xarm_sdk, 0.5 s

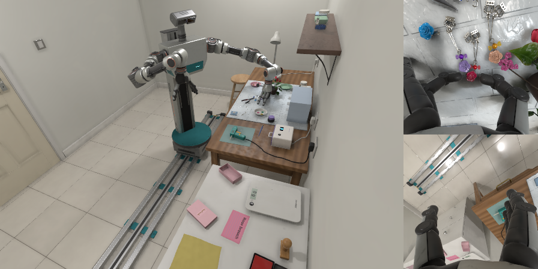R 576 -325 286, 0 0 -100, 0 100 0, 126, tips 0 -75 145, 23 74 147, 0 74 147, -23 74 147. L 625 401 0, 0 0 -100, -28 96 0, 30, tips 0 25 129, 23 -103 129, 0 -23 130, -23 -103 129. Base. Camera 1658 -897 892, -68 42 -61, 57 82 -7
right.set_servo_cartesian([575.9, -324.6, 286.1, 180.0, 0.1, -180.0])
right.set_gripper_position(850)
right.move_thumb(0.0, -75.3, 145.1)
right.move_index(23.0, 73.6, 146.7)
right.move_middle(0.0, 73.6, 146.7)
right.move_ring(-23.0, 73.6, 146.7)
left.set_servo_cartesian([624.9, 401.3, -0.3, -180.0, -0.1, -163.5])
left.set_gripper_position(200)
left.move_thumb(0.0, 24.6, 128.5)
left.move_index(23.0, -102.9, 128.7)
left.move_middle(0.0, -22.8, 130.0)
left.move_ring(-23.0, -102.9, 128.6)
base.move(0.0, 0.0, 0.0)

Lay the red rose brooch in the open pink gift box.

right.set_servo_cartesian([577.1, -324.1, 285.7, 180.0, 0.0, -180.0])
left.set_servo_cartesian([625.0, 401.0, -5.7, -179.9, -0.3, -163.5])
left.set_gripper_position(122)
left.move_thumb(0.0, 19.7, 129.5)
left.move_index(23.0, -102.7, 128.7)
left.move_middle(0.0, -15.5, 130.9)
left.move_ring(-23.0, -102.8, 128.7)
base.move(-0.1, 0.0, 0.0)
